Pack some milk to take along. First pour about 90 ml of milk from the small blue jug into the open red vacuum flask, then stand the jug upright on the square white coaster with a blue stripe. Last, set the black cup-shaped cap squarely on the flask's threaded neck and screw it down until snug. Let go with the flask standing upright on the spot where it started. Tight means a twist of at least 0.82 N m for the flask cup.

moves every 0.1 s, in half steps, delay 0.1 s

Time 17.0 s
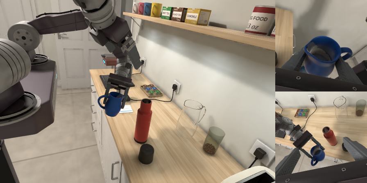C528 R491535375532573560575519436110e408465333 L480598400488550414402481502071e451513444

L448514537502552487500
L449512536500552488500
L454510536500552488500
L456508539500552488500
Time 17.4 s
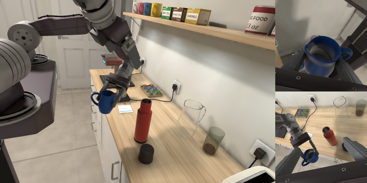C528 R491535375532573560575519436110e408465333 L470601407462553424409490539071e453519444

L460508541498552489500
L460508541497552492500
L462508545497552495500
L466508547497552495500
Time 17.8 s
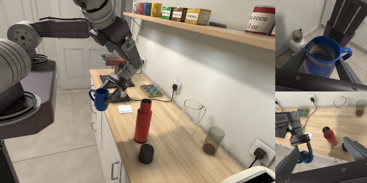C528 R491535375532573560575519436110e408465333 L462603416440556442429497570071e455524441

L468510548498554497500
L471512551501554497500
L474512554501554497500
L478512556500554500500
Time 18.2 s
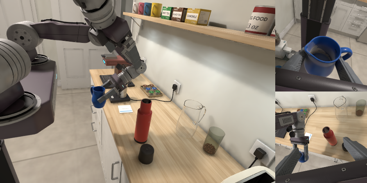C528 R491535375532573560575519436110e408465333 L456606427425557468461500592071e457529437

L483514555500554500500
L488516557500552500500
L494518558503554501500
L499518559503554501500
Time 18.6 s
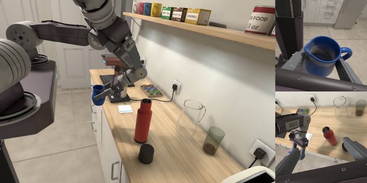C528 R491535375532573560575519436110e408465333 L453609439418557498498500600071e458532432

L504518559502554499500
L510520557500554500500
L516522556500554500500
L521522557502554499500
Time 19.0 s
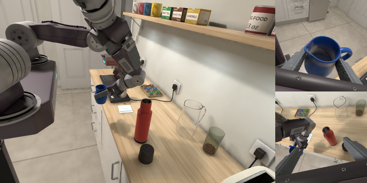C528 R491535375532573560575519436110e409465333 L455614451424557530537500593071e459533427

L529522558502554499500
L535522556500552500500
L539522556500552500500
L543522558501554497500
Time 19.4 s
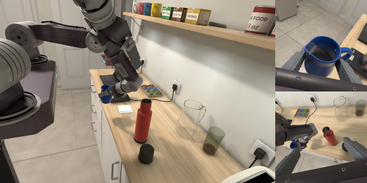C528 R491535375532573560575519436110e409465333 L462619463440557556569501573071e459533423

L550522558501554497500
L556520560502554499500
L560520559502554499500
L565520556501554497500
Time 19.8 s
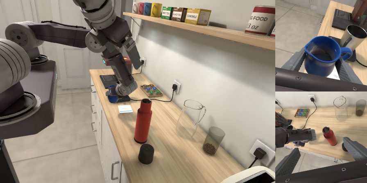C528 R491535375532573560575519436110e409465333 L473624475467557575591500541071e459533423

L565520552501552497500
L564524547502550499500
L555532539500544500500
L544540529500536500500
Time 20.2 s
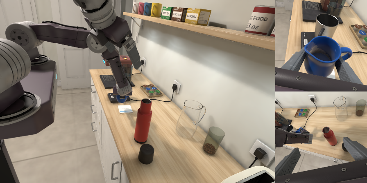C528 R491535375532573560575519436110e409465333 L487630486496557582600500505071e459534426

L533546519499526498500
L522550512499518498500
L510548505
L503544501
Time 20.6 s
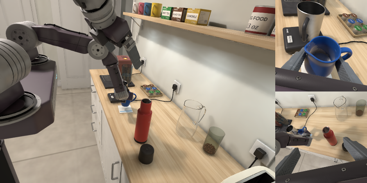C528 R491535375532573560575519436110e408465333 L493640490510558581599500488071e458543430

L499532498
L497520499
L497512499
hold
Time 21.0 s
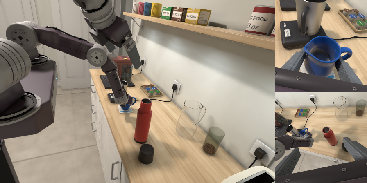C528 R491535375532573560575519436110e408465333 L494647490510558581599500488071e457551430

L497500499500502500500
L499498498
L499498498502500499500
hold
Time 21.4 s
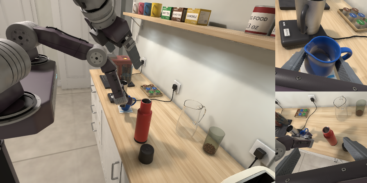C528 R491535375532573560575519436110e409465333 L494647490511558581599500487071e456552430

hold
L498500501500500500517
hold
hold
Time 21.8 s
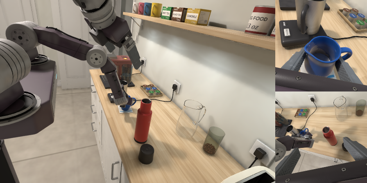C528 R491535375532573560575519436110e409465333 L494647490511557581599500487085e456552430

hold
L499498498
L496492490
L495484480
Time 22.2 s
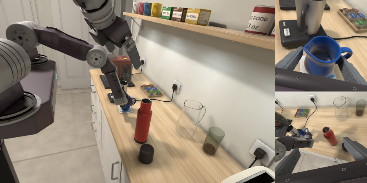C528 R491535375532573560575519436110e409465333 L494647490511557581599500487088e456553430

L493472466
L493460455
L493448450
L492442456
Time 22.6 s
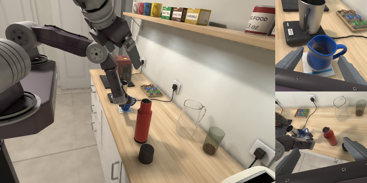C528 R491535375532573560575519436110e409465333 L493641482511557581599499487088e458546426

L492448468
L495460480
L496478490
hold
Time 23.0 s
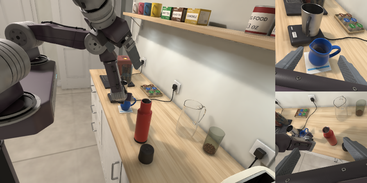C528 R491535375532573560575519436110e409465333 L492631476511557581599499487088e459534421

hold
hold
hold
hold
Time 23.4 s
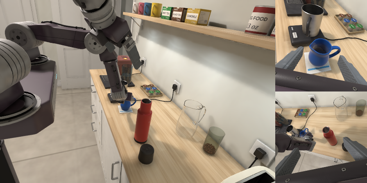C528 R491535375532573560575519436110e409465333 L492631476511557581599500487088e459534420

R498502501499496498500
R502506503498490497500
R504512507494482494500
R507520507492474491496
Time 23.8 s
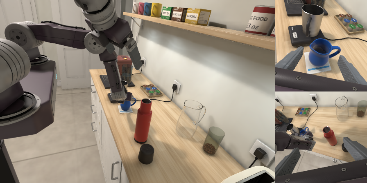C528 R492536376531574561578517440110e410465333 L492631476511557581599499487088e459534420

R508526509493464488500
R512532512491458485495
R513538513488452481500
R515542512487446480500
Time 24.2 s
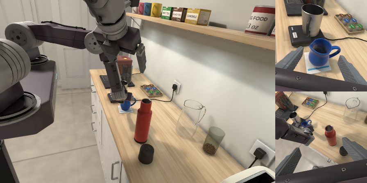C528 R494543378520576562593505463105e421464333 L492631476511557581599500487088e459534420

R514546510490444480500
R512548512490444480500
R511548510491444477500
R510548508491444477497
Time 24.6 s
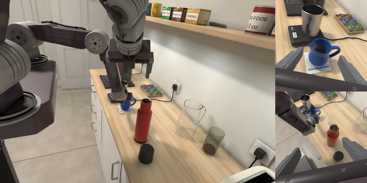C528 R498553380505579562599490505105e438465334 L492631476511557581599500487088e459534420

R509550506491444477500
R509550506491444477500
R509550504491444477500
R511552503492444479500
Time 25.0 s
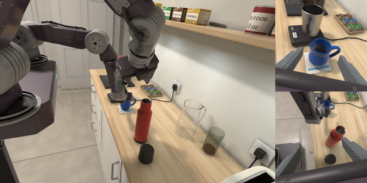C528 R500564382493583556586476546102e452470337 L492631476511557581599500487088e459534420

R511554503494444478500
R513554502494444478497
R513552502494444478500
R513552502494444478500
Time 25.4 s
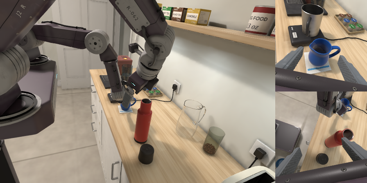C528 R503576382484587547555469578102e463477340 L492631476511557581599500487088e459534420

R513554502495444480500
R514554500495444480500
R514554500495442480500
R515554502495442480500
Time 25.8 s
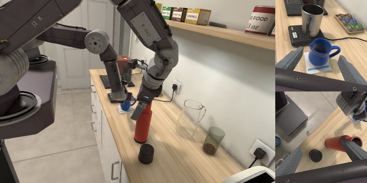C528 R507588382479591535513467594099e472485345 L492631476511557581599500487088e459534420

R515556502495442480500
R517554501496444482500
R517554501496444482500
R519554500496442482500
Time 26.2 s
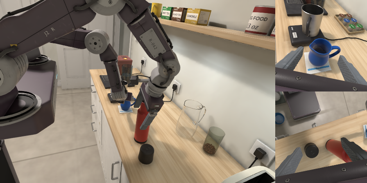C528 R511600383479595523468471590099e478493351 L492631476511557581599500487088e459534420

R520554502496442482500
R523552502496442482500
R523552502496442482500
R523552502496442482500
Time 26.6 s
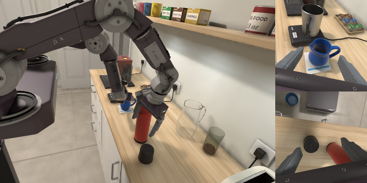C528 R516612383484598512429480568099e482502356 L492631476511557581599500487088e459534420

R524554504496442482500
R526552505497442483500
R524548504498446485500
R521542503496452486500
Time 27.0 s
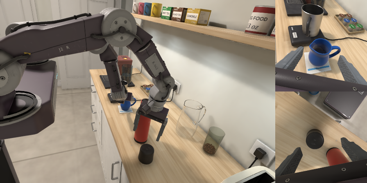C528 R522624384492600504406491532099e484511361 L492631476511557581599500487088e459534420

R517534504497462488500
R512526504498470489500
R509518504499478494500
R506510501500486496500
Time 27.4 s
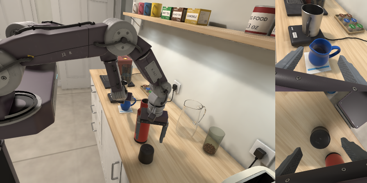C528 R525631385499600500400499505099e485518364 L492631476511557581599500487088e459534420

R500504500501494497500
hold
R497498499
hold
